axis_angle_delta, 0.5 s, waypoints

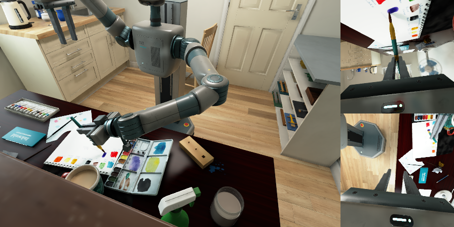R 541 -118 377, 0 0 -100, 100 8 0, 45. L 742 95 124, 11 -91 -40, 99 13 0, 13. Base. Camera 994 623 610, -67 -37 -64, -49 87 1

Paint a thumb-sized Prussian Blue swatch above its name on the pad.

right position: 0.0 0.0 0.0
left position: 0.9 -0.3 0.0; rotation: -0.85 0.40 -0.34 0.1; gripper: 0.0
base: 0.0 0.0 0.0
